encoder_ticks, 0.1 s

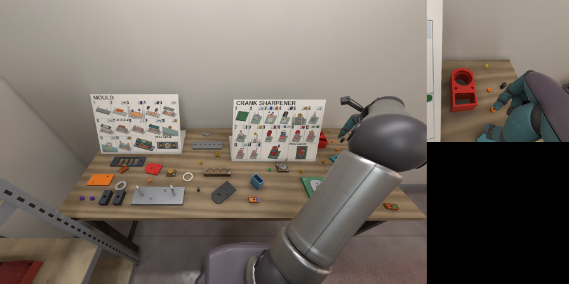R joints 43 37 -4 68 16 40 -9, 563 -429 937, 9 11 -99, 74 -67 0, 12, tips 15 28 125, 15 66 126, 7 44 74, -10 40 66, -21 39 59. Torso joints 529. Base. Head 0 45. Camera 23 152 1418, 71 0 -71, 0 -100 0
2533,2463,2008,2816,2230,2506,1944,12,15,28,125,15,66,126,7,44,74,-10,40,66,-21,39,59,529,0,0,2048,2049,2558

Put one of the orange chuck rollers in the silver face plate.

2462,2524,1901,2770,2183,2479,2124,11,15,29,125,15,66,126,7,44,74,-10,41,65,-22,39,59,529,0,0,2048,2049,2558
